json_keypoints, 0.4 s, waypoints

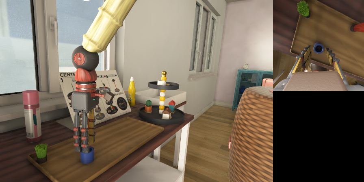R 613 255 78, 0 0 -100, 37 -93 0, 55. Base. Camera 198 611 361, 53 -83 -19, -84 -54 4
{"arm": {"points": [613.2, 255.6, 197.8, 598.9, 289.9, 77.7, 627.0, 220.4, 77.9]}, "base": [0.0, 0.0, 0.000]}

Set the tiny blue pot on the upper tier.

{"arm": {"points": [615.9, 252.9, 165.6, 600.5, 287.8, 45.8, 629.2, 218.5, 45.4]}}
